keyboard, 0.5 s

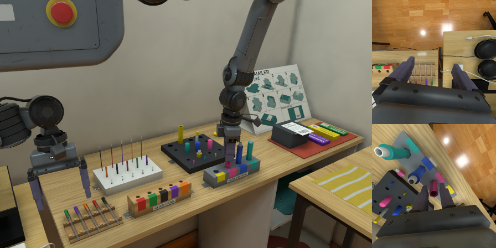R 162 529 940, 1 100 0, 6 0 -100, 30. L -275 454 588, 15 97 -19, -93 7 -37, 94. Base. Camera 624, 1 40 92, 100 -2 0

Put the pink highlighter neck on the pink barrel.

R> d13 r56 w30 e9 z22
